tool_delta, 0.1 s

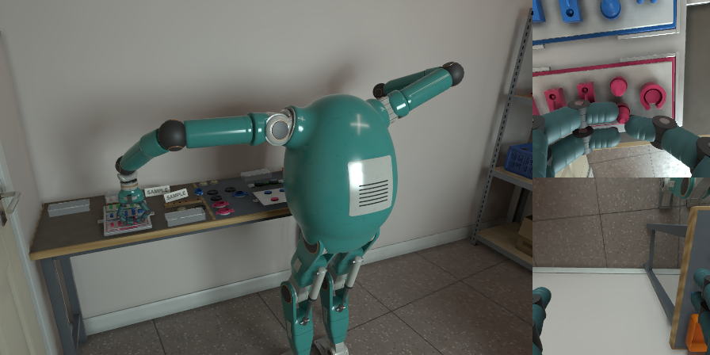R 523 501 1709, 1 100 1, -90 1 -44, 126, tips 0 -75 146, 12 74 147, -12 74 147. L -489 698 1246, 0 100 1, 97 0 23, 4, tips 0 12 129, 12 -10 130, -12 -8 130. Base. Camera 722, 1 38 93, 100 -1 0

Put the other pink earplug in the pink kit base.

Ri500500500m500500500 L500500500500500500499m500500500 B500500500
